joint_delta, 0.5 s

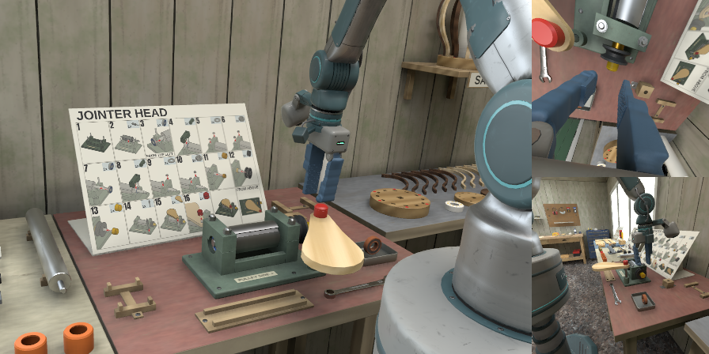R joints 14 39 105 3 29 75, 584 -135 941, 12 -1 -99, 99 -2 12, 37. Torso joints 257. Base. Camera -233 518 1283, 80 -52 -30, -53 -85 8

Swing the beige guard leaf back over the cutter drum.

R473398633578470076538 B500500500
